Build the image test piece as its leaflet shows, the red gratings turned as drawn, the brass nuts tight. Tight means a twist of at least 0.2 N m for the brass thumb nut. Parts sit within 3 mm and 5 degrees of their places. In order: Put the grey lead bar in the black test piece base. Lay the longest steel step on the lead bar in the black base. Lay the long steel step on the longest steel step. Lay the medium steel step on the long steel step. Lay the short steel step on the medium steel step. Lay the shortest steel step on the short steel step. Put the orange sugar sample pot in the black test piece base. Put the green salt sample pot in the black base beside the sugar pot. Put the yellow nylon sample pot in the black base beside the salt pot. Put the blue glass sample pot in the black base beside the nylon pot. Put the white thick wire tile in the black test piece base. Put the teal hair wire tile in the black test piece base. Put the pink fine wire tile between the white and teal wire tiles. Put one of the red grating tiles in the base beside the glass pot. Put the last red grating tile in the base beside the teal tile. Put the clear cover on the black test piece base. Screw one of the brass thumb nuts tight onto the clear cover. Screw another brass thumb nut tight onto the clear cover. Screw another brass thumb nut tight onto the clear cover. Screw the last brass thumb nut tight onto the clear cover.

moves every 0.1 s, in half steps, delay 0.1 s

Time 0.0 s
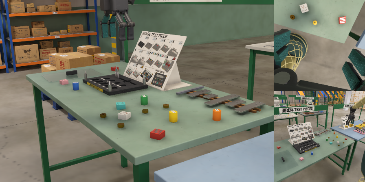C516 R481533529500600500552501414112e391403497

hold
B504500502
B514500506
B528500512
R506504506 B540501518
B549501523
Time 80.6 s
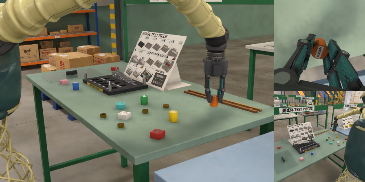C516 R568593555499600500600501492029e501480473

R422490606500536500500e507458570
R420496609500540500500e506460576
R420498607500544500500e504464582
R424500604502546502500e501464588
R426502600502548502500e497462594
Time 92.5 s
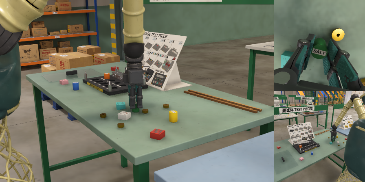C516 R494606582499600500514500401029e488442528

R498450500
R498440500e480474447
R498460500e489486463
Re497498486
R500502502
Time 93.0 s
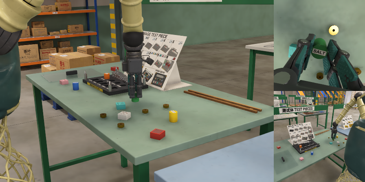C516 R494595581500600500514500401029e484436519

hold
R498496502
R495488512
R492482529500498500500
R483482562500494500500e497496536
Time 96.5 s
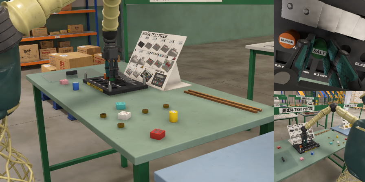C516 R461602700500600500552500415029e470472605

R500512500
R500510500
hold
hold
R498500500502500500514
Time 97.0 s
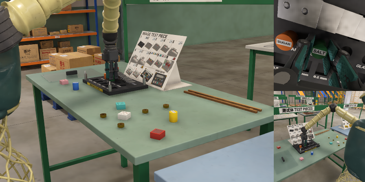C516 R461604700500600500552500415029e470473605

hold
R500500500
hold
hold
hold
R500480500
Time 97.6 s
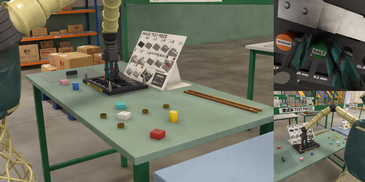C516 R461604700500600501552501415043e470473605

R502460494e503476484
R514448469e515462461
R529448438498502500505e525450440
R543464408498504500500e534448423
R552484390500504500500e537454415
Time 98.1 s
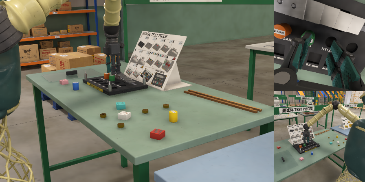C516 R465593690500600500551500414048e473465597

R553494383500504500500e539462411
R555496383498504500500e537466411
R555498383498506500500e533470411
R555498383498506500500e531472409
R553498383498506500500e529476407
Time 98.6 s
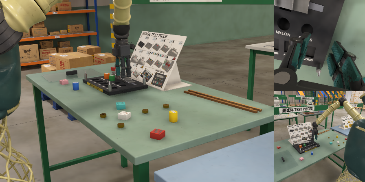C516 R480592658500600501547501412048e483454573

R553498381498506500500e527478404
R555498383498506500500e522482402
R555496385498506500500e518486402
R553498383498506500500e516488400
R553498383498506500500e514490399
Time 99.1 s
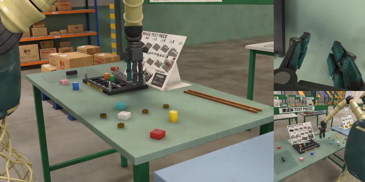C516 R495591626500600501542501409048e490448545

R555498383498506500500e510494397
R555498383498508500500e506498393
R553496385498506498500e502500394
R555496383498506498500e498504392
R555496383498506500500e494508392
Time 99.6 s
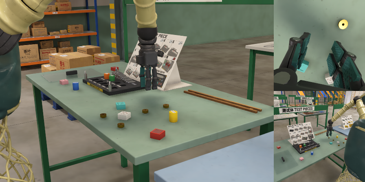C516 R510591594500600501537501407048e492447515

R555498383498506500500e490510392
R555498383498506498500e486514395
R557498383e482514397
R553502387496504498500e483520407
R548510396
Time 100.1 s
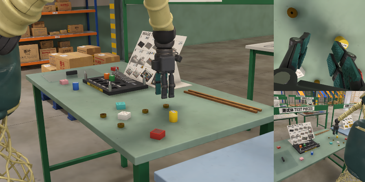C516 R524591562500600501532501405048e489451484

R531524435498502500500
R516530473
R506520496
hold
hold
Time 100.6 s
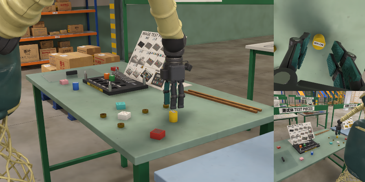C516 R530597550499600500531501405048e489456473

R500498498
hold
hold
R500498502
R500498504
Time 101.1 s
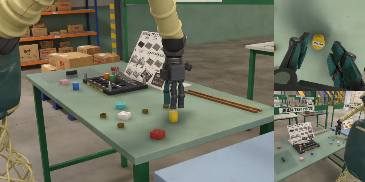C516 R530597550499600500531500405048e489456473

hold
hold
hold
R498498500
R498504500
R496512502e506508502
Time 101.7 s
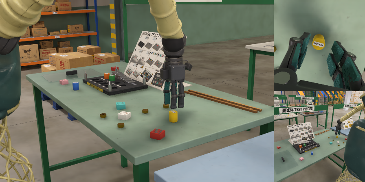C516 R530596550500600500531500405048e489456474

R496526502e513514507
R496540500e517518517
R496542500e518518519
R498532502e513514513
R498518500e509508507
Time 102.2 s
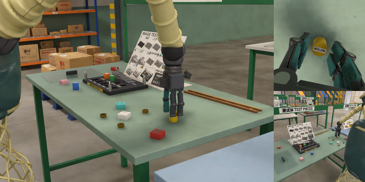C516 R530605550499600500531500405048e492460477

Re502502502
hold
hold
R500498500500500500460
R500500500500500500460
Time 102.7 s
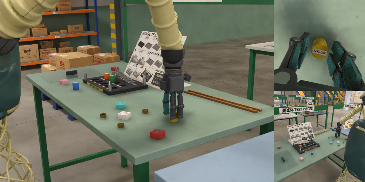C516 R530607550500600500531500405048e493461478

R500500500500500500460
R498498502500500500468
hold
hold
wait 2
R500492500
